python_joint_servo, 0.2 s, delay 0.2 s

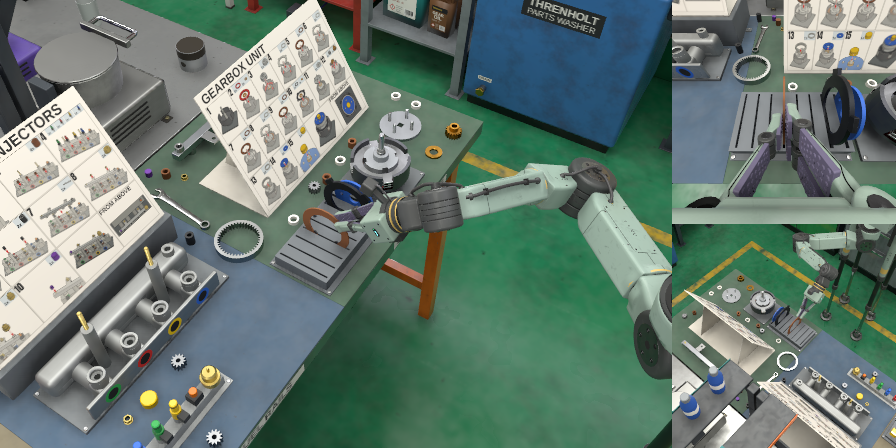R joints 53 84 -71 118 49 -85 -120, 836 24 104, 77 -1 -64, -2 -100 0, 3. Torso joints 608. Base. Camera 378 768 1143, 35 -54 -77, -85 -53 -1
arm.servo_j([0.920, 1.469, -1.247, 2.056, 0.854, -1.479, -2.095])
arm.gripper.move(0.003)
torso.move(0.608)
base.move(0.000, 0.000, 0.000)

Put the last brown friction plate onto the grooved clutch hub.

arm.servo_j([0.919, 1.474, -1.241, 2.054, 0.860, -1.481, -2.097])
arm.gripper.move(0.000)
